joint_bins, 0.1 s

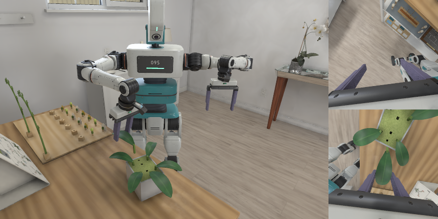R joints 94 18 -93 69 -85 105 4, 509 -150 186, -18 -20 -96, 73 -68 0, 52. L joints 126 93 -112 136 -81 101 -135, 279 360 217, 0 0 -100, 0 -100 0, 128. Torso joints 397. Base. Camera 1334 5 713, -90 4 -43, 3 100 2

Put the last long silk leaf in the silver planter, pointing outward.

129 118 121 113 137 128 138 97 128 128 128 128 128 128 128 255 127 128 128 128
